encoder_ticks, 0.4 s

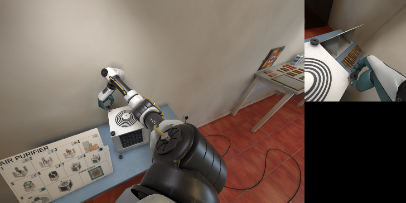R joints 43 38 63 65 -97 -67, 526 -444 252, 0 0 -100, 52 85 0, 18, tips 15 30 124, 23 62 125, 6 63 125, -10 43 56, -22 42 51. Torso joints 446. Base. Head -64 42. Camera 29 -81 795, 33 -66 -67, -90 -44 0
2532,2479,2765,2784,941,1283,18,15,30,124,23,62,125,6,63,125,-10,43,56,-22,42,51,446,0,0,2048,1321,2526

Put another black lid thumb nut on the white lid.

2527,2476,2756,2781,951,1272,2,15,43,121,23,57,124,6,56,122,-11,42,56,-22,42,51,446,0,0,2048,1323,2526
